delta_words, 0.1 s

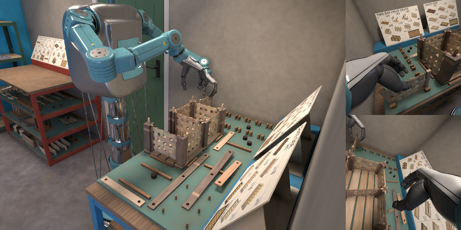R 90 301 933, 0 100 0, 97 0 23, 50, tips 15 14 125, 21 79 126, 4 79 126. L 230 492 1375, -31 86 -40, -80 0 60, 26, tips 15 -27 125, 24 -68 126, 6 -67 126. Base. Camera 655, 1 43 91, 100 -2 0

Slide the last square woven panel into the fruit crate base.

R right 0 close 1t500500500i500500500m500500500 L right 1 down 16 near 1 tipaway 0 close 8t501495499i500503499m500503499 B500500500
